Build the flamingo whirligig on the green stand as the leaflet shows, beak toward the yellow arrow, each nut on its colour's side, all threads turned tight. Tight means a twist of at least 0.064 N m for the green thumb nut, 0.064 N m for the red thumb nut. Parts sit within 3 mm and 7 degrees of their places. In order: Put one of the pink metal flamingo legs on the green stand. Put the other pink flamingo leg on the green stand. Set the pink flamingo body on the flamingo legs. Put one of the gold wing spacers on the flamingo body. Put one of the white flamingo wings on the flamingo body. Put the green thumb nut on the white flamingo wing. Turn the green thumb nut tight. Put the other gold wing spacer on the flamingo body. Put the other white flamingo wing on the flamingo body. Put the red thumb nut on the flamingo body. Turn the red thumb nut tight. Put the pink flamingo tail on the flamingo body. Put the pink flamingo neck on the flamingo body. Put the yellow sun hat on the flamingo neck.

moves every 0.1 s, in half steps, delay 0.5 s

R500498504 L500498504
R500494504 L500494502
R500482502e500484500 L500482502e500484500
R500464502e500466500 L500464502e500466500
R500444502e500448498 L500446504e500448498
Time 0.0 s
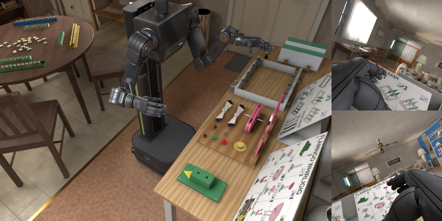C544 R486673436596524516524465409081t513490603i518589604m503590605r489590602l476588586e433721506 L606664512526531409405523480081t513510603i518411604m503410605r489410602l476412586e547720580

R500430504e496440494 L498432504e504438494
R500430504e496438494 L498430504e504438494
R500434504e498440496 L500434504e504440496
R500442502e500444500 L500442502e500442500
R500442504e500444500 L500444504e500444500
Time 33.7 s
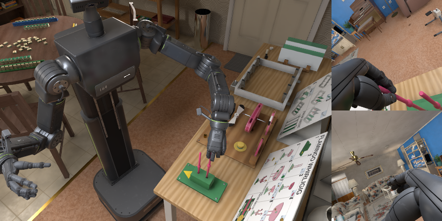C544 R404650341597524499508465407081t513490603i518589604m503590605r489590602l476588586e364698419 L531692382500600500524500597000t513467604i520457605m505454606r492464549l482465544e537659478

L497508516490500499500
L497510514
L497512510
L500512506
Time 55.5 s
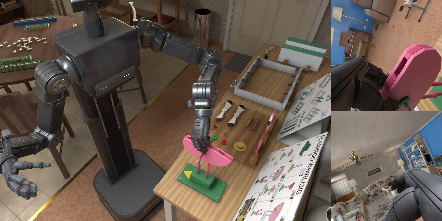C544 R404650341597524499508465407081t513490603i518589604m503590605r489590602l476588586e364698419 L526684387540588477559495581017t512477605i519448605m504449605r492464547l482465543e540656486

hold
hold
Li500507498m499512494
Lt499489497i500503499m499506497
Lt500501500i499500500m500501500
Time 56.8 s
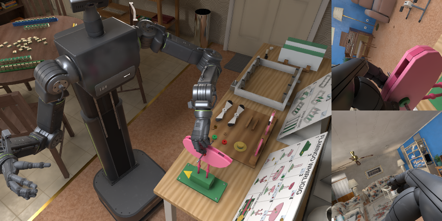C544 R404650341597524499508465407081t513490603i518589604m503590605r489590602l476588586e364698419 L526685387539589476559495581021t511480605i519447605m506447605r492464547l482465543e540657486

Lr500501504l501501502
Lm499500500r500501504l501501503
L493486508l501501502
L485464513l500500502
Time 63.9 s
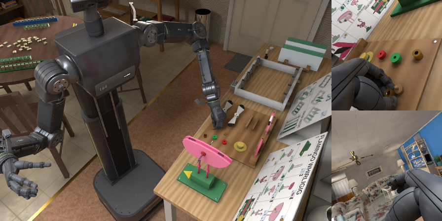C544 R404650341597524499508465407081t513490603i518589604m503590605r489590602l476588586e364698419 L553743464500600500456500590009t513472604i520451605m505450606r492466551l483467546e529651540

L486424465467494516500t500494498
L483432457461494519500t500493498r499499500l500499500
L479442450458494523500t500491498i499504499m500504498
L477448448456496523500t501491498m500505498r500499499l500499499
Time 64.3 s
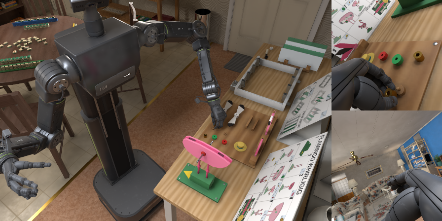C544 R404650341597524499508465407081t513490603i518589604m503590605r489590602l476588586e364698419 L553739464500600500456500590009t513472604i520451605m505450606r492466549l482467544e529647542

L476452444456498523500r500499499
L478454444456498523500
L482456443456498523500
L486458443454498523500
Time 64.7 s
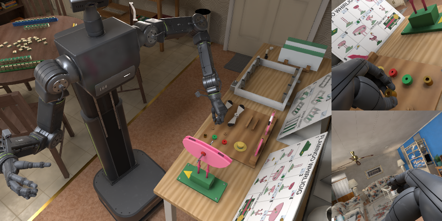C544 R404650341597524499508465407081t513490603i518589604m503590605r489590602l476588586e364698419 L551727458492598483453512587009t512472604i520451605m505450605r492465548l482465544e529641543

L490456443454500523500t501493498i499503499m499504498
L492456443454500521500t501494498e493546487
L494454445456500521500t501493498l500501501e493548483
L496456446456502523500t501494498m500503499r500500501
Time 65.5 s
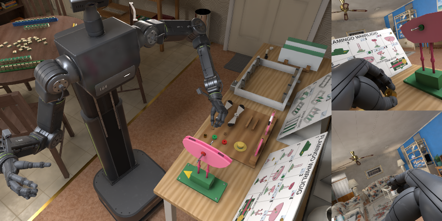C544 R404650341597524499508465407081t513490603i518589604m503590605r489590602l476588586e364698419 L545713440472576442445537575009t512472604i520451605m505450605r492464547l482465543e528648542

L496462444460510527500
L496464444460512527500
L496468444460512527500
L496470442460512525500
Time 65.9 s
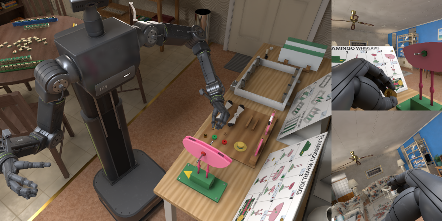C544 R404650341597524499508465407081t513490603i518589604m503590605r489590602l476588586e364698419 L544704429460553425441547565009t513472604i520451605m505450605r492464548l481466544e528658537

L492474441462510526500
L486478439464510524500
L476484440475506518500
L470490444
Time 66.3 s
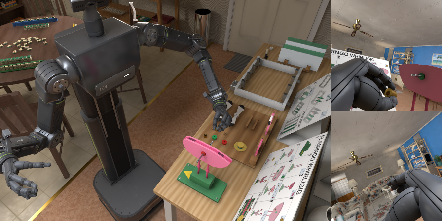C544 R404650341597524499508465407081t513490603i518589604m503590605r489590602l476588586e364698419 L544697420449529419437552558009t513472604i520451605m505450605r492464549l482466545e528666528

L474494462494500504500t500494498i499504499m500504498
L483496479t500495499
Li499503499m500503499
Lt500494499
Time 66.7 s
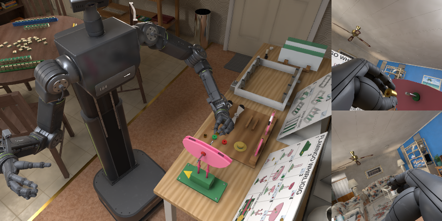C544 R404650341597524499508465407081t513490603i518589604m503590605r489590602l476588586e364698419 L543693411442507419434554552009t513472604i520451605m505450605r492464549l482466545e528673519

hold
hold
L498498500
L496496498
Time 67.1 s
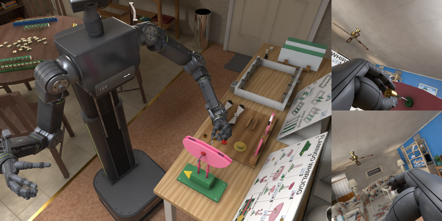C544 R404650341597524499508465407081t513490603i518589604m503590605r489590602l476588586e364698419 L539692404441499419432554549009t512472604i520452605m505451605r492464549l482466545e526677512

L492496493
L493496491
L493498491
L492500493
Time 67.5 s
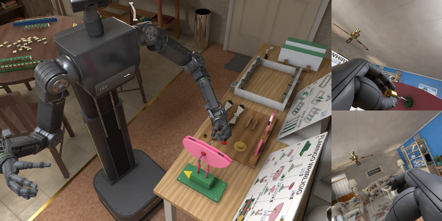C544 R404650341597524499508465407081t513490603i518589604m503590605r489590602l476588586e364698419 L539692403441499419432554549009t512472604i520452605m505450605r492464549l482466545e526677512

L492500493
L490498493502500498500
L491496491504500496500
L489496489506500496500
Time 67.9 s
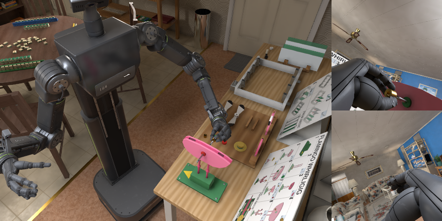C544 R404650341597524499508465407081t513490603i518589604m503590605r489590602l476588586e364698419 L538691402441499419432554549009t512472604i520452605m505450605r492464549l482466545e526678512

L489498489
L489498489502500498500
L489498489t502494498
L491498489
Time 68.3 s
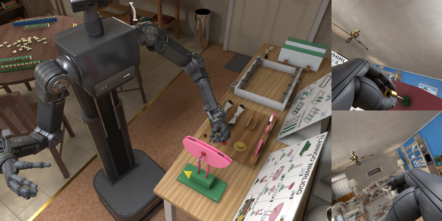C544 R404650341597524499508465407081t513490603i518589604m503590605r489590602l476588586e364698419 L537691401441500419432554549009t512472604i520452605m505450605r492464549l482466545e525678511

L491498489
L491498489
L489498489
L489498489
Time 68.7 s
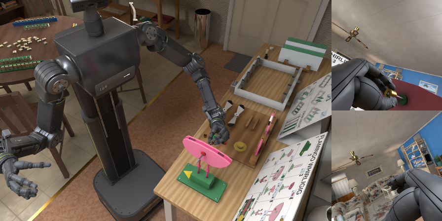C544 R404650341597524499508465407081t513490603i518589604m503590605r489590602l476588586e364698419 L535691399441503419433554551009t512472604i520452605m505450605r492464549l482466545e526678510

L489498489
L489500489
L489500489
L491500489
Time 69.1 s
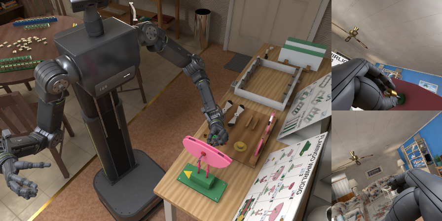C544 R404650341597524499508465407081t513490603i518589604m503590605r489590602l476588586e364698419 L534691397441503419433554551009t513472604i520451605m505450605r492464549l482466545e525679509

L491498489
L491498491
L492498493
hold
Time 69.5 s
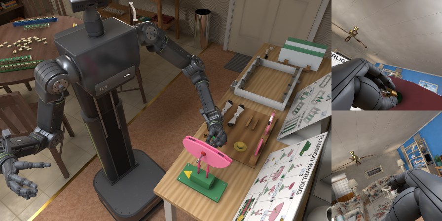C544 R404650341597524499508465407081t513490603i518589604m503590605r489590602l476588586e364698419 L532691394441503419433554551009t513472604i520451605m505450605r492464549l482466545e525680508

hold
hold
hold
hold
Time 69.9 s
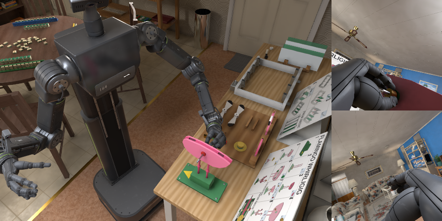C544 R404650341597524499508465407081t513490603i518589604m503590605r489590602l476588586e364698419 L531691393441503419433554551009t513472604i520451605m505450605r492464549l482466545e524681506

Lt500496499i500502500
Lt500499500i500501500m500501500
Lt500501500i500499500m500499500
Lt500501500m500498500
Lt500502500i500498500m500498500
Lt500502500i500497500m500497500
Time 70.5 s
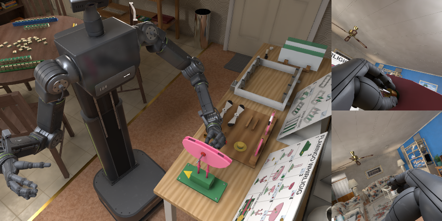C544 R404650341597524499508465407081t513490603i518589604m503590605r489590602l476588586e364698419 L531691392441503419433554551009t513472604i520451605m505450605r492464549l482466545e524681506

Lt500506500i500493500m500493500r500501501l500500501
Lt500511500i500488500m500488500r500502503l500501503
Lt500509500m500490500r500501504l500501503
Lr500501504l500501503
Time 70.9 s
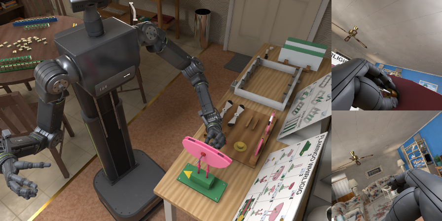C544 R404650341597524499508465407081t513490603i518589604m503590605r489590602l476588586e364698419 L531691392441503419433554551012t513474604i520450605m505449606r492464549l482466545e524681506

Lr500500503
hold
Ll500500501
Lr500500501
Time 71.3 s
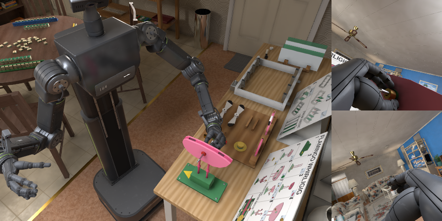C544 R404650341597524499508465407081t513490603i518589604m503590605r489590602l476588586e364698419 L531691392441503419433554551029t512481605i520441605m505440606r492466551l482466547e524681506

L502498506
L516498525
L531498546502500498500
L545500571508496497500
L552504588514492495500
L552512596525488492500
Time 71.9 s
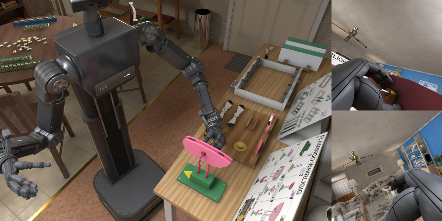C544 R404650341597524499508465407081t513490603i518589604m503590605r489590602l476588586e364698419 L531691392441503419433554551036t512485604i520437605m505436606r492466555l482467549e524681506

L546518595533484486500
L544522593539480485500
L540524593541480483500
L540524591541478483500
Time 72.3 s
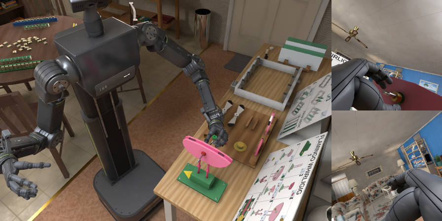C544 R404650341597524499508465407081t513490603i518589604m503590605r489590602l476588586e364698419 L536691400442505419433554551036t512485604i520437605m505436606r492466555l482467550e526676514

L542528591543478483500
L544530591543478483500
L544532591543480483500
L544534589545482485500
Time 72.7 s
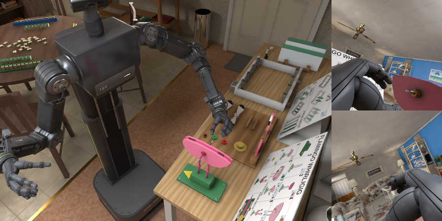C544 R404650341597524499508465407081t513490603i518589604m503590605r489590602l476588586e364698419 L543694413450521416432550554036t512485604i520437605m505436606r492466555l482467550e527669525

L546536585545484485500
L547538583547484487500
L549538581547486487500
L549538579549486487500
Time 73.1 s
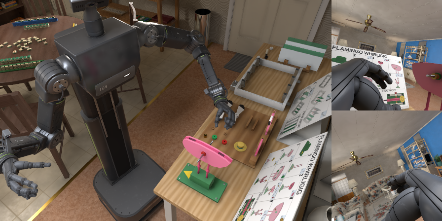C544 R404650341597524499508465407081t513490603i518589604m503590605r489590602l476588586e364698419 L551700429465547419429542556036t512485604i520437605m505436606r492466555l482467550e526656540

L549538577549488487500
L551536576549488487500
L553536574549486487500
L555534574549486487500
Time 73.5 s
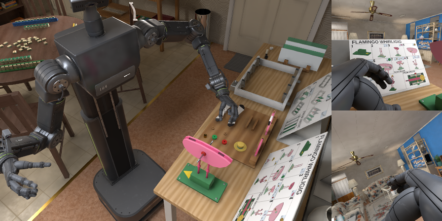C544 R404650341597524499508465407081t513490603i518589604m503590605r489590602l476588586e364698419 L559707444476569431426533559036t512485604i520437605m505436606r492466555l482467550e526647545

L555534574549486487500
L553534574547486487500
L549536573547486487500
L543538573549488489500
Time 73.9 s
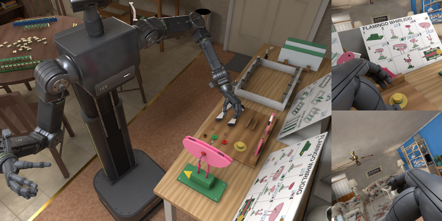C544 R404650341597524499508465407081t513490603i518589604m503590605r489590602l476588586e364698419 L568714457486586451424522561036t512485604i520437605m505436606r492466555l482467550e527640547

L535544569547490491500
L525556550536492494500
L512562531524494498500
L503550512512498499500
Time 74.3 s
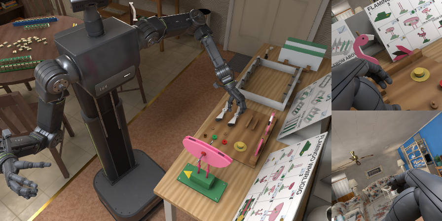C544 R404650341597524499508465407081t513490603i518589604m503590605r489590602l476588586e364698419 L577720469495596474420512559036t512485604i520437605m505436606r492466555l482467550e528639546

hold
hold
hold
hold
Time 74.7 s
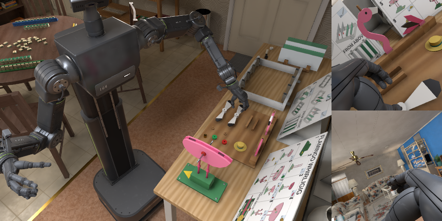C544 R404650341597524499508465407081t513490603i518589604m503590605r489590602l476588586e364698419 L583728480500600497417501556036t512485604i520437605m505436606r492466555l482467550e526645546

L498500502
L500512502
L500524504
L498532504
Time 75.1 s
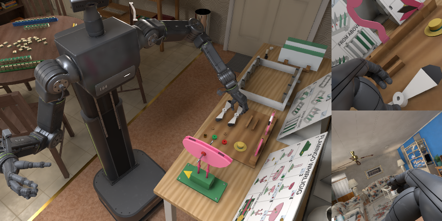C544 R404650341597524499508465407081t513490603i518589604m503590605r489590602l476588586e364698419 L583733481500600500417500556036t512485604i520437605m505436606r492466555l482467550e526649545

L498534502
L498528502
L498522500
hold
L498506500
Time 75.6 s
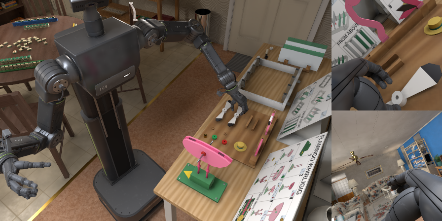C544 R404650341597524499508465407081t513490603i518589604m503590605r489590602l476588586e364698419 L583735482500600500417499556036t512485604i520437605m505436606r492466555l482467550e525652544

hold
hold
hold
Lt500497500i500503500m500504500
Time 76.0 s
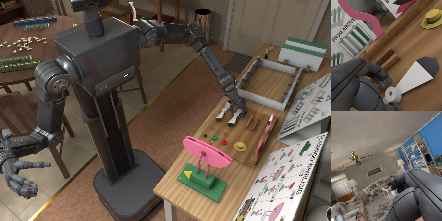C544 R404650341597524499508465407081t513490603i518589604m503590605r489590602l476588586e364698419 L583740482500600500417500556036t512485604i520437605m505436606r492466555l482467550e524656543

Lt500495500i499505500m500506500
Lt500495500i500505500
Lt500495500i500505500m500506500
Lt500496500i500505500m500506500
Lt500496500i500505500m500506500
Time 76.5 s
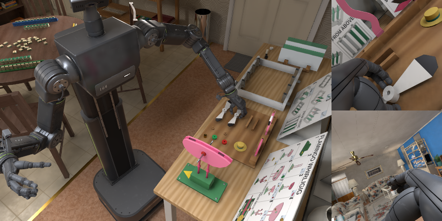C544 R404650341597524499508465407081t513490603i518589604m503590605r489590602l476588586e364698419 L583740482500600500417500556036t512485604i520437605m505436606r492466555l482467550e524656543

Lt500496500i500506500m500506500
Lt500501500i500506500m500501499
Lt500496499i499502499m500503498
Lt501491497i499503498m500504497r500500498l501500499
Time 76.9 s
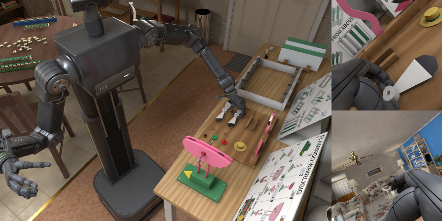C544 R404650341597524499508465407081t513490603i518589604m503590605r489590602l476588586e364698419 L583740482500600500417500556024t512479605i520443605m505443606r492466555l482467550e524656543

Lt501488497i499503498m500505498l501500498
Lt501491498m500504499r500500497
Ll501500498
Li499505499r500500498l500500498
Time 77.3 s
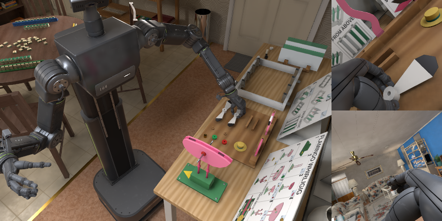C544 R404650341597524499508465407081t513490603i518589604m503590605r489590602l476588586e364698419 L583740482500600500417500556019t512479605i521447606m505447606r492466555l482467550e524656543

Lm500505498r500500498
Lr500500498l500500498
Lt501491498r500500498
Lr500500498l500499498
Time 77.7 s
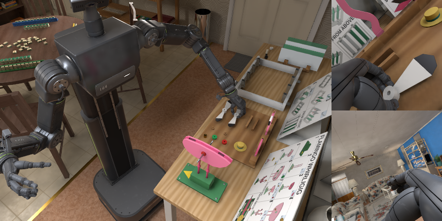C544 R404650341597524499508465407081t513490603i518589604m503590605r489590602l476588586e364698419 L583740482500600500417500556017t513477604i520446605m505447605r492466553l482467548e524656543

Lr500500498
L498486502r500499498
L498464502t500490497i499506498l500499499
L495442492496500502500
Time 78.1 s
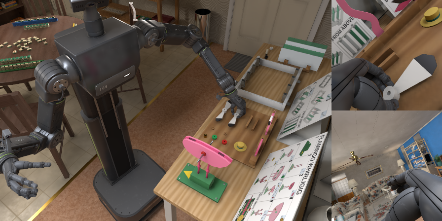C544 R404650341597524499508465407081t513490603i518589604m503590605r489590602l476588586e364698419 L583740482500600500417500556017t513477604i520447605m505447605r492466551l482467545e524656543

L490424475487498509500m500505498r500499499l500499499
L483420455477498516500t501489497
L474428438470496524500
L469438428464498526500r499499499
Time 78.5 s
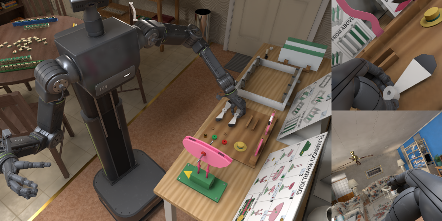C544 R404650341597524499508465407081t513490603i518589604m503590605r489590602l476588586e364698419 L583740482500600500417500556017t513477604i520447605m505447605r492466549l482466544e524656543

L463446421460498527500
L459450417458498527500
L458454415458500527500
L456456413458500527500
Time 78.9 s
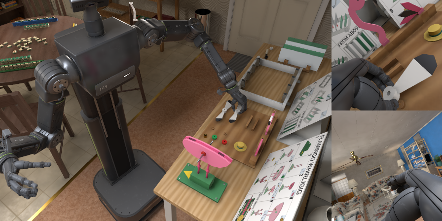C544 R404650341597524499508465407081t513490603i518589604m503590605r489590602l476588586e364698419 L582730479496600495417500555017t512477604i520447605m505448605r492465547l482465543e526647545

L454460415458502527500
L452460413458502527500
L452460413456502527500
L452458415456502527500
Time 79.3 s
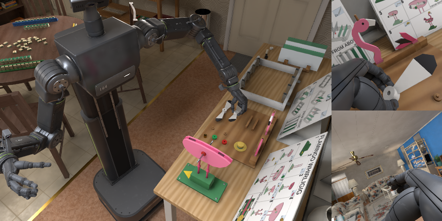C544 R404650341597524499508465407081t513490603i518589604m503590605r489590602l476588586e364698419 L576720464481594472416499554017t512477604i520447605m505448605r491464547l482465543e528645544

L453458419456502525500
L453458423458504525500
L455458425458504525500
L455460429458504527500
